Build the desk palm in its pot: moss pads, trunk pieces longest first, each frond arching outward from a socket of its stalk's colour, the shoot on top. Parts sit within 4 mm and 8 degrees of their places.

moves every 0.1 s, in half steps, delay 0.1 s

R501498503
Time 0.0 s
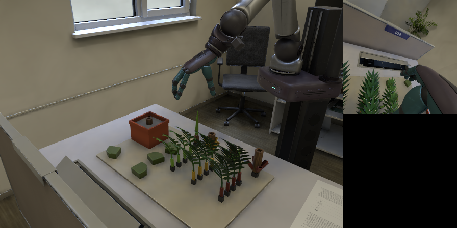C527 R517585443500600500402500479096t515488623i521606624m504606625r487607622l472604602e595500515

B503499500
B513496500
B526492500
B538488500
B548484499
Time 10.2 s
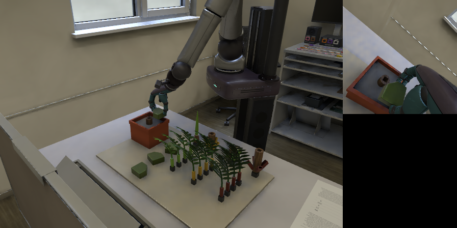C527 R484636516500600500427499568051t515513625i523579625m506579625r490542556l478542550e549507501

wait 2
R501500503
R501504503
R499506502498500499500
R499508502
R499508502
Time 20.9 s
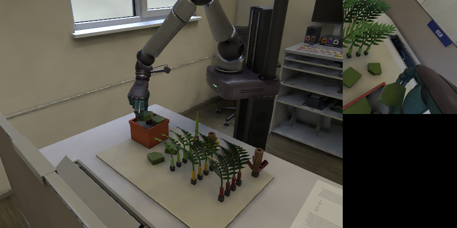C527 R468630507500600502466502406050t515512625i524578626m506578626r489542556l478542551e525511509

R518506613501564503500e500486521
R516516589499554504500e488500511
R510524562497542503500e480510504
R505526535495530503500
R503520516496518501500
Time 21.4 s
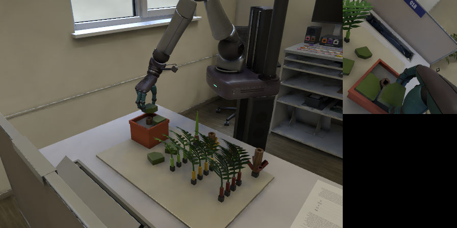C527 R471633524500600501435501424050t515512625i524578626m506578626r489542556l478542551e524510512

R504510508497508501500
hold
hold
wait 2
R499502502
R497502501
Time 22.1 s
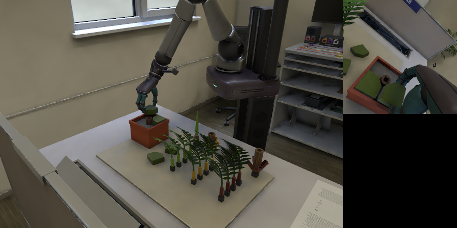C527 R471635525499600500431499428050t515512625i524578626m506578626r489542556l478542551e521512511

R496504501
R496504501
R497506503
R499508502
R501508503
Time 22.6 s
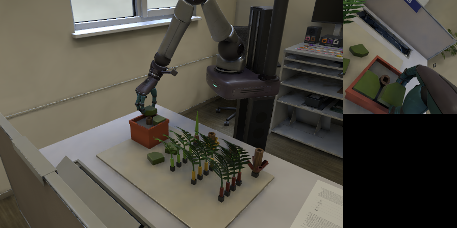C527 R470637525499600500431499428050t515512625i524578626m506578626r489542556l478542551e520513511

R502508501
R502506501
R501506498
R503508499
R502510501
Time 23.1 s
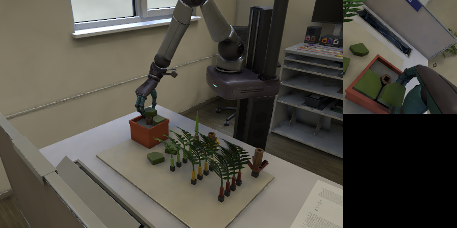C527 R470638525499600500431499428050t515512625i524578626m506578626r489542556l478542551e519515510

R501512503
R501512503
R501512503
R501512503
R501512503
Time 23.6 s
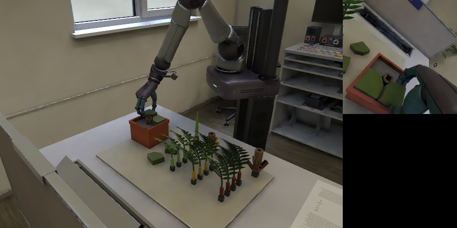C527 R470641525499600500431499428050t515512625i524578626m506578626r489542556l478542551e517517509

R501512503
hold
hold
R501498503
Rt502513499r500501500
hold
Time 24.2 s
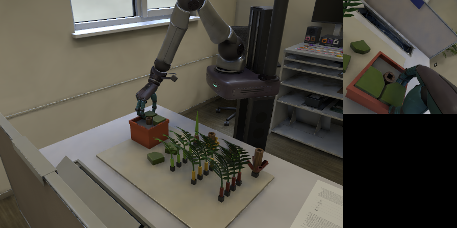C527 R470643525499600500431499428050t515512625i524578626m506578626r489542556l478542551e516518509

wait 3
R502500501t500510499i500495499m499495499
Rt500503500i500498500m500498500
Rt500499500i500501500m500501500
Rt500497500i500503500m500503500
Rt500495500i500505500m500505500
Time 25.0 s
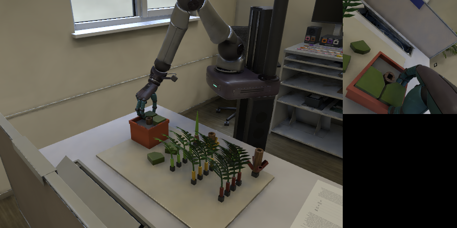C527 R470643525499600500431499428054t516510625i524579626m506579626r490543556l478542551e516518509

Rt500495500i500507500m500507500r500498503l501498502
Rt499497500i500505500m500505500r500497504l500499503
Rt499500500i500502500r500498507l501498506
R501496503i500501500
R501484503r500500504l500500502
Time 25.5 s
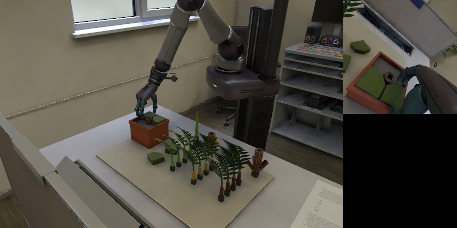C527 R470643525499600500431499428064t515507625i524586626m506586626r490540563l479539556e516518509

R502472501500498500500l500500502
R501466490500492500500r500500502
R499470477500484500500r500500502l501499503
R495474456502470501500l501500501
R493476437502458501500l501500501
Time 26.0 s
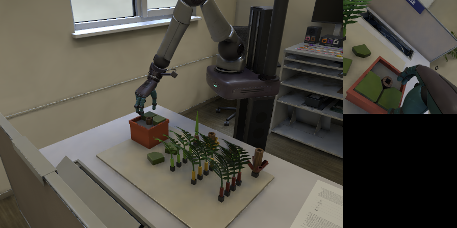C527 R470637521499600500437499422064t515507625i524586626m506586626r490540566l479539559e520513510

R491480411504444501500
R490486392503434503500e515510471
R489496377503428503500
R493506372503426503500
R497516373503426503500
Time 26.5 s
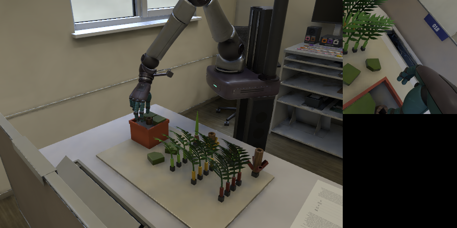C527 R467635498497600502479501402064t515507625i524586626m506586626r490540566l479539559e523515505

R503526379503426503500
R514538397504432501500
R527548416503440499500
R543562438501446496500
R553570454500452494500
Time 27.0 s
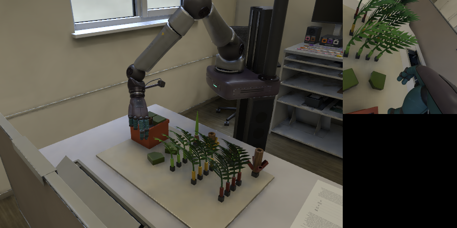C527 R471644477496600503527504404064t515507625i524586626m506586626r490540566l479539559e521526496

R555570467498460493500
R548560475496470492500
R536544484496480494500
R526528490497488497500
hold
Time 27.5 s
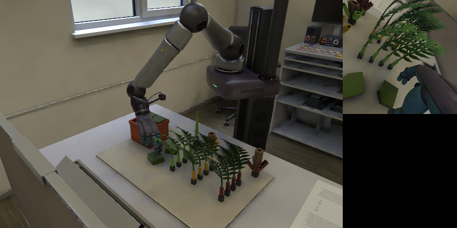C527 R480656471500600501547501412064t515507625i524586626m506586626r490540566l479539559e518535492

R508504501498498499500
hold
R501500503
hold
hold
R501514503500498500500
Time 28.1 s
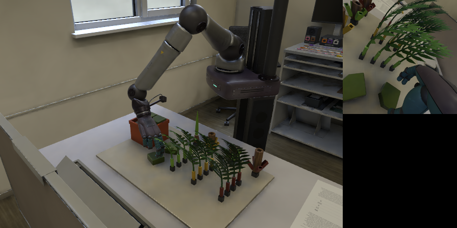C527 R481657471500600500548500412064t515507625i524586626m506586626r490540566l479539559e517535492

R501530504e493528489
R501542504502498501500
R501540504
R501526503
R501512503
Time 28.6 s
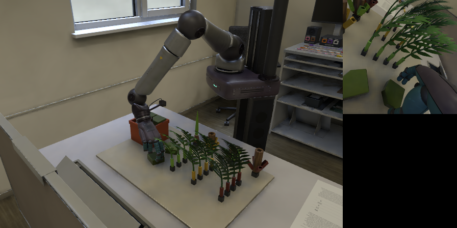C527 R481663471500600501549501413064t515507625i524586626m506586626r490540566l479539559e516541490

hold
Rt500504500i500496500m500495500
hold
Ri500496500m500495500
Rt500504500i500495500m500494500
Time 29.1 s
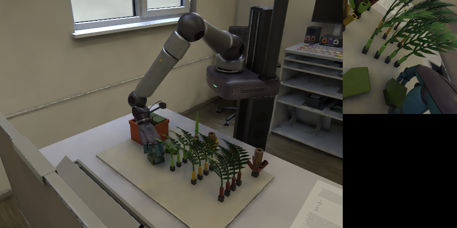C527 R481664471500600501549501413057t515510625i524583626m506582626r490540566l479539559e515542490

Rt500504500i500495500m500494500
Ri500495500m500498500
Rt500499500i500498500m500500499
Rt500504500m500497499
Rt500509499i499497499m500494498r500500497l500500498
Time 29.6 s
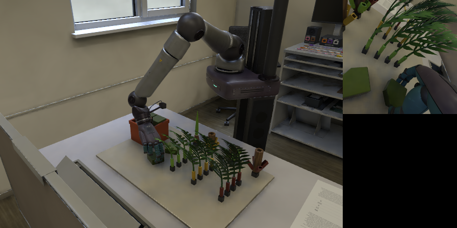C527 R481664471500600501549501413053t515510625i524579626m506579626r490540566l479539559e515542490

Rt501513499i499495499m500493499
Rr500500497l501500497
Rt500512499i500494500m500493499r500500497l501501497
hold
Rr500500497l500500498
